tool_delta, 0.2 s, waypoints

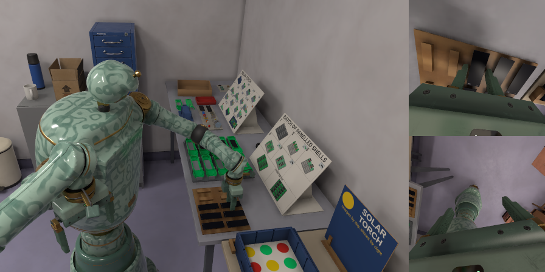R -246 578 502, 1 100 0, -64 1 -77, 110. L 160 873 933, 1 100 0, 22 0 -98, 40. Base. Camera 895, 3 51 86, 100 -6 0

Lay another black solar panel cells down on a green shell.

L500500500500500500487
